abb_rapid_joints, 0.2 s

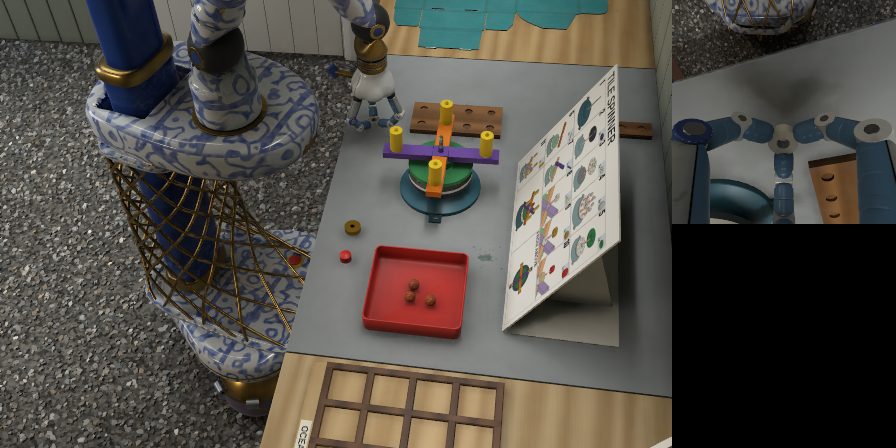R joints 17 20 44 137 -28 32 -12, 342 118 31, 0 -1 -100, 47 88 -1, 20, tips 0 -19 131, 16 9 131, -15 8 131. Torso joints 495. Base. Camera 983 -1106 1228, -36 58 -73, 89 46 -7
MoveAbsJ [16.5,20.0,43.6,137.0,-28.0,31.6,-12.1], vmax, fine, tool0;
g_MoveTo 19.9;
Set_thumb [0.0,-18.8,131.5];
Set_index [15.6,8.5,131.3];
Set_middle [-15.1,8.5,131.3];
Set_torso [495.0];
Set_base [0.0,0.0,0.0];

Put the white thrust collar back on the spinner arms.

MoveAbsJ [25.4,12.2,51.8,134.6,-16.0,39.3,-23.5], vmax, fine, tool0;
g_MoveTo 5.1;
Set_thumb [0.0,-11.0,127.4];
Set_index [5.3,2.8,124.5];
Set_middle [-4.6,2.7,124.5];
Set_base [0.1,0.0,0.0];
